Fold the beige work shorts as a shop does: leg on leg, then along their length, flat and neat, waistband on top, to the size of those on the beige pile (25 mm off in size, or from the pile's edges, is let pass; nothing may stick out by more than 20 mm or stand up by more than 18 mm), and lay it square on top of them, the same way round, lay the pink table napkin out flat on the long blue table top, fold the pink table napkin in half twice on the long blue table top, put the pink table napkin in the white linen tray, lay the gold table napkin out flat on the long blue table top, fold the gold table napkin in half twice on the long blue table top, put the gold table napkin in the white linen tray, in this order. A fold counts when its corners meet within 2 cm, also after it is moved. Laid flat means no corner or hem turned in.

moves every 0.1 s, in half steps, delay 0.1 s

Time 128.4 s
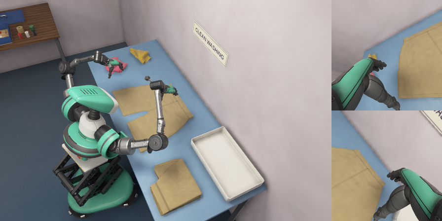C551 R506808532500600500571500571096t515488623i521606624m504606625r487607622l472604602e494807445 L414811592499600500429500429096t515512623i521394624m504394625r487393622l472396602e327806597

hold
R498492498 L498492498
R496478496e502494506 L496478496e512498507
R496460496502500498500e501482508 L496462496502500498500e519490511
R496446496e496466506 L496450496e516476507
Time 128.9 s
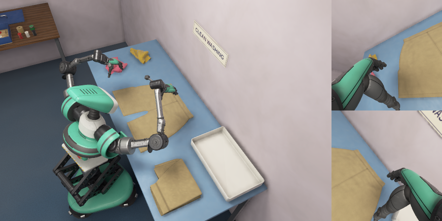C551 R506805532500600500571500571096t515488623i521606624m504606625r487607622l472604602e494807445 L414808592500600500429500429096t515512623i521394624m504394625r487393622l472396602e328806598

R496442496e492456507 L496444494e518468503
R498444498e490454505 L498444498e516464499
R500452500e490456505 L502450502e512466497
R502462502e492462501 L502462502e508470495
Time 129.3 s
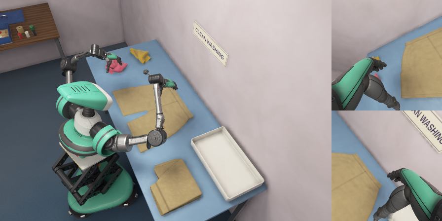C551 R505794531501600501570499571096t515488623i521606624m504606625r487607622l472604602e492798447 L413797591501600501429501429096t515512623i521394624m504394625r487393622l472396602e332800599

R502464502e492464499 L502464500e506472496
R500466500e492464499 L500466500e504472496
R500464500e492464499 L500464500e506472496
R500464502e492464501 L500464502e508472495
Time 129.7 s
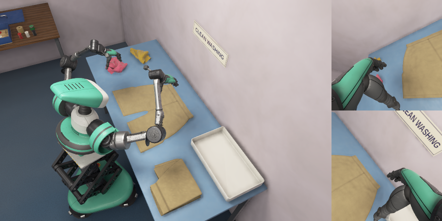C551 R505785531500600500571499571096t515488623i521606624m504606625r487607622l472604602e491790447 L414788591500600501429501429096t515512623i521394624m504394625r487393622l472396602e333794598

R502468502e492464501 L502468502e508476495
R502472502e494470500 L502472504e512482497
R504480504498500502500e494474500 L502480504498500502500e512488497
R504492504e498484500 L502492502e512498499
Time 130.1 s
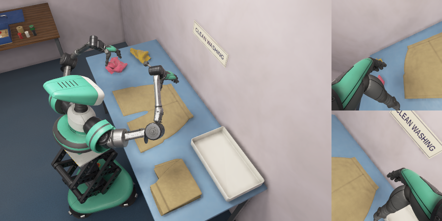C551 R505778532500600500571500571096t515488623i521606624m504606625r487607622l472604602e489783447 L414782592500600501429501429096t515512623i521394624m504394625r487393622l472396602e335789597

L502502502e510508501
Le506508502
hold
hold
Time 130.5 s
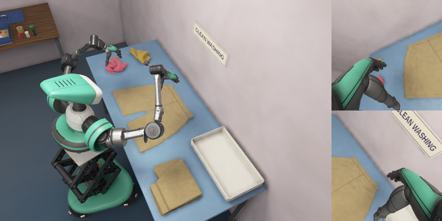C551 R506779532499600499571501571096t515488623i521606624m504606625r487607622l472604602e489781447 L414782592499600500429499429096t515512623i521394624m504394625r487393622l472396602e337789597

hold
B500501496
B500504487
B501507476
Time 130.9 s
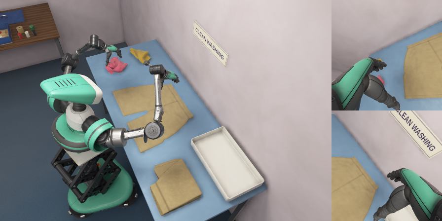C551 R506778532500600500571501571096t515488623i521606624m504606625r487607622l472604602e488781447 L415782592499600500429500430096t515512623i521394624m504394625r487393622l472396602e337789597

B502510465
B503513455
B503516446
B504518438
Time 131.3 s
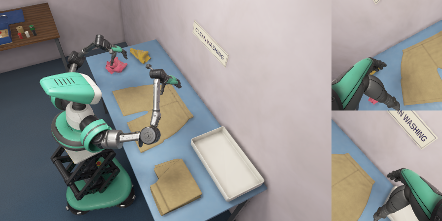C551 R509778519499600500578501562096t515488623i521606624m504606625r487607622l472604602e483781439 L425782590499600500421500438096t515512623i521394624m504394625r487393622l472396602e347789603

B504519431
B505521425
B505522421
B505523419
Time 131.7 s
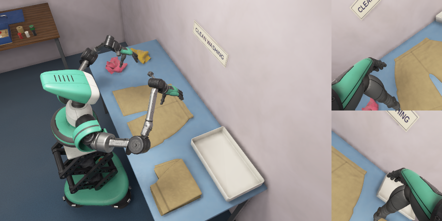C551 R511778500499600500588501547096t515488623i521606624m504606625r487607622l472604602e469781424 L441782584499600500412500453096t515512623i521394624m504394625r487393622l472396602e368789611

B505523418
B505523418
B505522421
R500500500 B505521425
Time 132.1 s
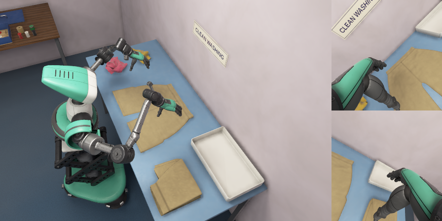C551 R508778474499600500597501525096t515488623i521606624m504606625r487607622l472604602e449781410 L460782573499600500403500476096t515512623i521394624m504394625r487393622l472396602e396789616

B504520430
B504518436
B503516444
B503513453
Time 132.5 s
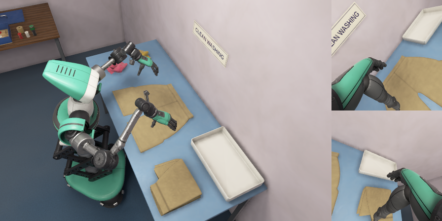C551 R499778450499600500600501502096t515488623i521606624m504606625r487607622l472604602e430781402 L475782557500600501400500498096t515512623i521394624m504394625r487393622l472396602e420789615

B502510463
B501507474
B500505485
hold
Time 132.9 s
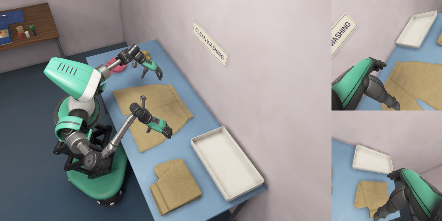C551 R494778441499600500600501492096t515488623i521606624m504606625r487607622l472604602e418781399 L480782549500600501400499508096t515512623i521394624m504394625r487393622l472396602e433789612

hold
hold
hold
hold
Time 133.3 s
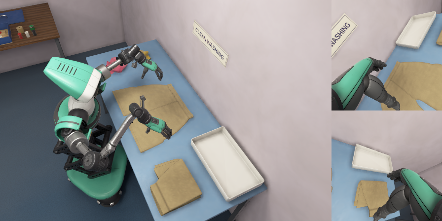C551 R493778441499600500600501492096t515488623i521606624m504606625r487607622l472604602e417781399 L480782549500600501400500509096t515512623i521394624m504394625r487393622l472396602e434789611

hold
R496506504500498500500 L506506500500498500500
R495514508r500499500l500499500 L516512499t500499500r500501500l500501500e496500504
R493524514500496500500t500505501i500498501m500499500 L528522498500496500500t500495502i500503501m500502500e494494504
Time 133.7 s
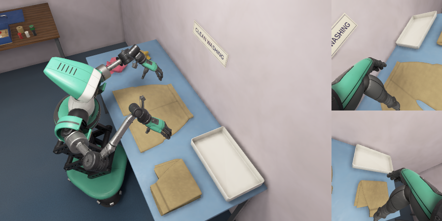C551 R493779441499600500600501493096t515488623i521606624m504606625r487607622l472604602e417781399 L481783549500600501400500508096t515512623i521394624m504394625r487393622l472396602e434789611

R489532521500494500500t500502501m500498500r500498500l500499501 L538528500500494500500t500498501i500502501r500502500l500501501e492492507
R488540525500492500500t500505501i500496501m500497500 L546536499500492500500m500502500r500502500e500500500
R486544527500490500500t500500501i500498501m500497500r500497500l501497502 L552540497500490498500t500499500i500502500m500503500r500503500
R484546527500490500500r500498500l500498501 L554544497500490498500m500502500l500502501
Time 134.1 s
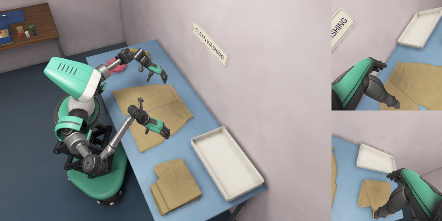C551 R491786446500600500600500497096t515492624i521602625m504604625r488604622l472603603e416784397 L490789549499600501400499503096t515509624i521397625m504396625r488396622l472397603e433789612

R484548527502490500500t500500501i500499500m500498500r500498500l500501500 L552546497500490500500t500498500m500502500r500502500l500501500
R486546529502490500500m500498500l500499500 L552544497500490500500t500495501l500502501
R486546529500490500500t500503500i500498500m500497500r500498500l500499500 L552544497500490498500t500491502i500499500m500502500r500503500l500502501
R484548527500490500500t500504501m500499500r500498500 L552544497500490498500t500499500i500498499m500503500r500502500l500500501
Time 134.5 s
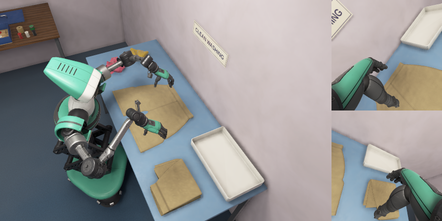C551 R488797452500600500600500505094t515492624i521601625m504601625r488602622l472601604e414789395 L501798548499600501400499496090t515505625i521402627m504398625r488398622l472399604e436792610

R484548527500490500500t500509501i500496501m500498500r500497500l500498501 L552546499500490498500t500497500i500496499m500501500r500503500l500502501
R484548527500490500500t500501500i500499500m500499500 L552546499500490498500t500503499i500496499m500502500l500498499
R486550527500490502500t500506501i500497501m500498500r500497500l500498502 L552546497500488500500t500500499i500498499m500504500r500503500l500501501
R486550527500488502500t500497499i500500499m500498500 L550546497500488500500l500501500
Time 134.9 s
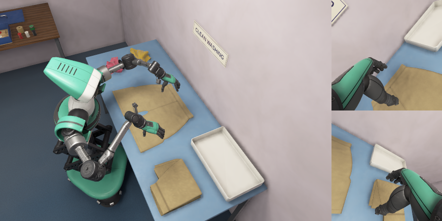C551 R484807457500600500599500512086t515498625i521598626m504599625r488599622l472598605e413793393 L512808548500600501401500488088t515503625i521399626m504401625r488401622l472401605e439795606

R486550527502488500500t500501500i500499500r500496500l500498501 L548548497500488498500t500498500i500503499m500504500r500503500l500504502e513510481
R486550525502488500500t500512501i500494501m500496500l500498501 L548548497500488498500i500503499l500501501e513510479
R484552525500488500500t500501499i500497500m500495500r500496500l500500501 L548548497500488498500t500496500i500503499m500503500r500504500l500502501e515512477
R486554525500486500500t500500499l500498501 L546552497500486498500t500498500i500501500m500501500l500503501
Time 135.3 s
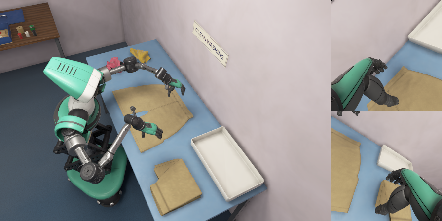C551 R482816462500600500598500520081t515501626i521596626m504597625r488595622l472596606e412797392 L522817547499600500402499481083t515502624i521403625m504405625r488404621l472403606e442798601

R487556523500486500500t500496499m500495500r500496500 L544554497500486498500t500491501i500504501m500503500r500504500l500504501
R487554521500486500500t500501499i500498499m500497500l500497501 L542552497500486500500t500498500i500504500
R485558519500486500500t500503500i500497500m500496500r500497500l500497501 L538556498500486500500t500495500i500504500m500501500r500503500l499500500
R485560519502490500500i500496500m500498500 L536558496500490498500t500487500i500508501m500504500
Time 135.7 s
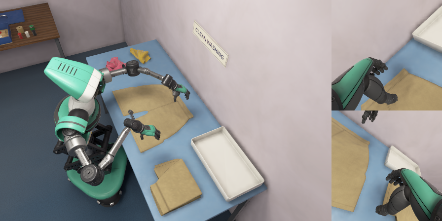C551 R479828467500600500596500529076t515502625i521593626m504591625r488591622l473593608e411801391 L531828546499600500404499471073t516496625i521407626m504408625r488408621l473411609e446801595

R487560519502494500500t500505500m500497500r500497500l499500500 L536558496500494498500t499498500i500503500m500504500r500503500l499499500
R487560519500496500500t500501500i500499500r500498500e496514498 L536558498500494498500t500497500i500503500m500502500
R487560519500496500500t500502500i500499500r500497500l499500500 L536560496t500495499i500505499m500504500r500503500l500500499
R487560517500496500500t500511500i500494500m500496500 L534560496500496500500t500503500i500499500m499500500l500501500
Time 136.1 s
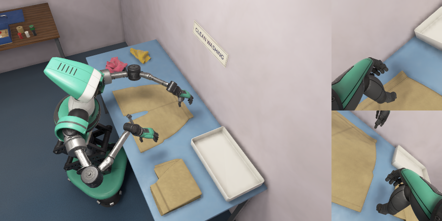C551 R476843472500600500594500535068t515506625i521589626m504588625r488588622l473588610e410806391 L540842545500600500406500465063t515490625i521413626m504411625r488412621l472411609e448806589

R487560517500494500500t500503500i500496500r500497500l500499500 L532560496500494500500t500497500i500502500m500503500r500503500l500502500
R487562515500494498500i500496500l500500499 L530562496500494498500t500503500m500503500
R489562513500494498500t500502500i500498500m500498500r500497500l500499499 L526562496500494498500t500499500m500503500r500503500l500503500
R491556509500496500500t500500499m500498500l499505499 L520558499t500499500m500501500
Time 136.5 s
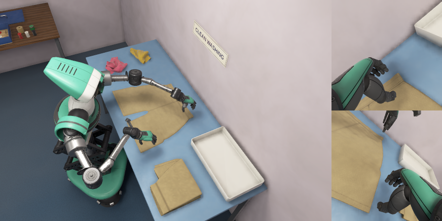C551 R474854475500600500592500538059t515511625i521585626m504584625r488586622l473584611e409810391 L546854544500600500408499462059t515488625i521415625m504414625r488414621l472413609e450810581

R492548507500496500500t500502500m500499500r500497500l499501498 L514550499500496500500t500493500i500503500m500501500r500503500l500502500
R492538503500496500500t500508500i500495500m500497500 L508540499500496500500t500500499i501500500e503506482
R494526502t499500500i500498500m500499500l499501499 L504526500500496498500t500495499i500504500m500503500e501502490
R498514500500498500500t500498500l500501500 L500510500t500503500i500501500
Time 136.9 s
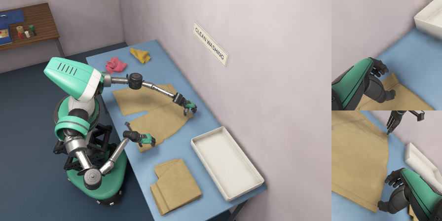C551 R472865476500600500591500542051t515516625i521581626m504582625r488582622l473584609e409814391 L550866544499600500409499459054t515486624i521417625m504416625r488418621l472415609e451813574

L498504500
Rt500498500
hold
hold
R500502500 L500500500
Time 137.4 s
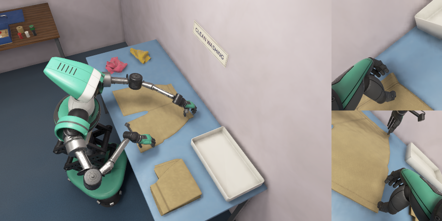C551 R472867476500600500591500542055t515512624i521581626m504582625r488582622l473585610e408815391 L550867544500600500409500458054t515488625i521418625m504418625r488418621l472415609e451814574

R500506500 L498504500
R500510500 L498510498
R500514500 L498514498
R500518500 L498518498
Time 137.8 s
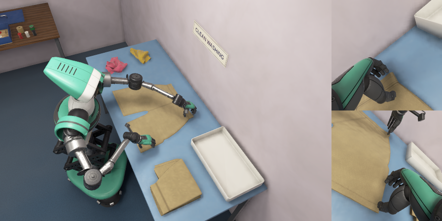C551 R472868476500600500591500542055t515512624i521581626m504582625r488582622l473585610e408815391 L549868544500600500409500458054t515488625i521418625m504418625r488418621l472415609e451814574

R498520498 L496520498
R500520500 L496518498502500500500
R500518500 L496514498
R500512500 L498510498
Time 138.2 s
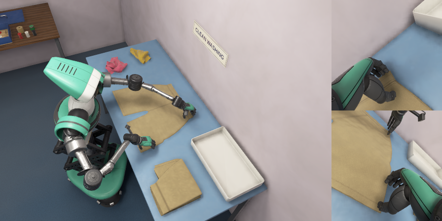C551 R472872476500600500591500542055t515512624i521581626m504582625r488582622l473585610e408817392 L549872544500600500409500458054t515488625i521418625m504418625r488418621l472415609e450816574

R500508498 L498508500
R500504500
hold
L500500500
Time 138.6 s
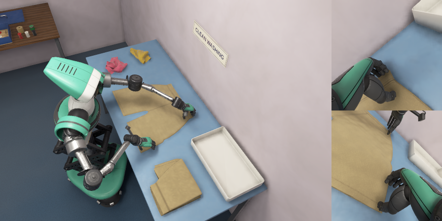C551 R472874476500600500591500542055t515512624i521581626m504582625r488582622l473585610e408817392 L548874544500600500409500458054t515488625i521418625m504418625r488418621l472415609e450817574

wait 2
R498502500 L500502500
R498504500 L500504500
R500506500 L498506500
R500506500 L498506500
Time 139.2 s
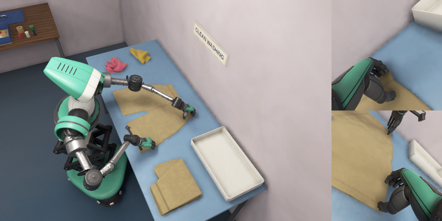C551 R472875476500600500591500542055t515512624i521581626m504582625r488582622l473585610e408818392 L549874544500600500409500458054t515488625i521418625m504418625r488418621l472415609e450817573

R500506500 L500506500
R500506500 L500506500
R500506500 L500506500
R500508500 L500506500
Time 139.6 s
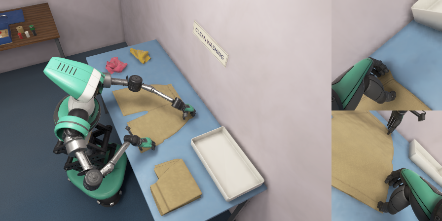C551 R472876476500600500591500542055t515512624i521581626m504582625r488582622l473585610e408818392 L549875544500600500409500458055t515488625i521418625m504418625r488418621l472415609e450817573

L500506500
Lt500501500
R500506500i501501500
L500506500
hold
Rt501500500 Li501501500
Rt501502500i500499500m500498500r500498500l500499500 Lt500499500i500502500m500502501r500502500l500502500
R502506500t501505500i500497500m500499500r500494500l500494500 L498508500t500494500i500503500m500501500r500506500l500506500
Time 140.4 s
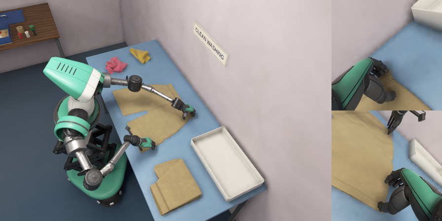C551 R472876476500600500591500542055t515512624i521581625m504582625r488582622l473585610e408818392 L549875544501600501409501458055t515488624i521418625m504418625r488418621l472415609e450818573

Rt501512499i500494499m500497499 L496508498t501487499i500506500m500503500
R504506502t502521497i500489499m500495499l500495500 Lt502478496i500511499m500506499l500504500
Rt502529494i500484498m500491499r500497500l500497500 L498506500t503470493i500516498m500509499r500503500l500503500
R506506502t502523494i499486498m500491499r500496500l500496500 L498506500t502477494i500514498m500509499r500505500l500505500
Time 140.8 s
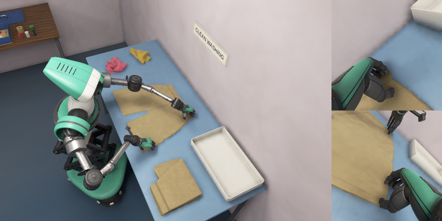C551 R472876477500600500591500542036t516526623i521575625m504578624r488576622l473578610e408818392 L548876543501600501409501458035t516474623i521425625m504423625r488424622l472422609e450818573

R504506500500502502500t501512497i500489498m500492499r500493500l500493500 L496506498t500492498m500507499r500507500l500507500
R502504500t499499501i500494499m500495500r500492500l500492500 L494506498t499503502i500504500m500505500r500508500l500508500
R502504500t499494503i500497500r500493500l500493500 L494506498t499506503i500502500m500503501r500507500l500507500
R504506500t499491503i500501501m500500501r500498500l500498500 L496506498t499508503i500499501m500501501r500503500l500502500
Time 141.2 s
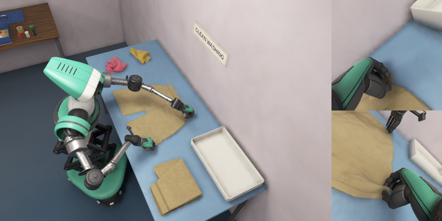C551 R473876477499600500591500542011t517540620i521565623m504568624r488568622l473570610e409819393 L547876543501600500409501458013t516461620i521435624m504431624r488432622l472430609e450818574

R504506500t499489503i500504501m500501501r500502500l500502500 L496506498t499511503i500496501m500499501r500498500l500498500
R504506500t499487503i500506502m500503502r500504500l500504500 L494508498t499513503i500495501m500498501r500496500l500496500
R504506500t499491503i500504502m500501502r500501500l500501500 Lt499509502i500497501m500500501r500498500l500498500
R504508500t500499501i500502501m500501501r500496500l500496500 L496508498t499508502m500501501
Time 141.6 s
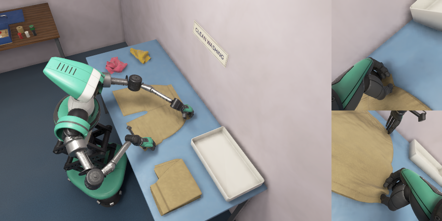C551 R474876477500600500591500542023t516530623i521566624m504568625r488570622l472571610e410819393 L547876543501600500409501458022t516469623i521433625m504431624r488431622l472429609e450818575

R504508500t500506499i500498500m500499500r500495500 L496510498t499504502i500500501r500503500l500503500
R504508500t501513497i500495499m500497499r500495500l500495500 L496510498t500500501m500500501r500505500l500505500
R506508500t501516495i500493498 L496510498t501491498i500505499m500502499r500505500l500505500
R506506500t502519493i500490497m500495498 L494510498t502482494i500511497m500506498r500504500l501505500
